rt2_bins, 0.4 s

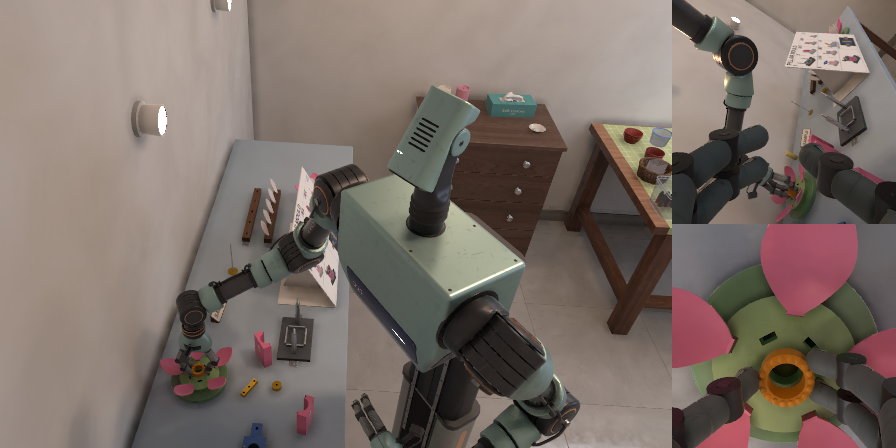R 381 -436 856, 4 5 -100, 78 -63 1, 30, tips 0 -24 145, 12 23 146, -12 24 146. L 140 13 1097, -15 -99 -8, -46 14 -88, 20, tips 0 19 145, 12 -18 147, -12 -18 146. Base. Camera 600 551 2192, -42 -64 -64, -86 51 5

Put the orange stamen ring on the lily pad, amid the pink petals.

0 128 128 125 128 128 128 225 128 128 128 128 128 128 128 128 128 128 128 128 128 128 128 215 128 128 128 128 128 128 128 128 128 128 128 128
